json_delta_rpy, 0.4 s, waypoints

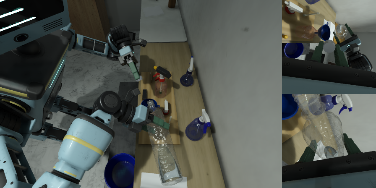R 604 -214 213, 80 -11 -59, 59 -10 80, 67. L 521 -6 259, 39 -79 -47, -10 -55 83, 29. Base. Camera 571 -426 720, -6 58 -81, 100 3 -5

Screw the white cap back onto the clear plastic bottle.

{"right": {"position": {"x": 0.6, "y": -2.4, "z": 1.8}, "rotation": {"roll": -8.4, "pitch": -2.2, "yaw": 0.2}, "grip": 0.57}, "left": {"position": {"x": 0.4, "y": 9.6, "z": -96.8}, "rotation": {"roll": 19.9, "pitch": -29.2, "yaw": -20.4}, "grip": 0.00}, "base": {"forward": -0.1, "left": 0.2, "turn_left": 0.0}}
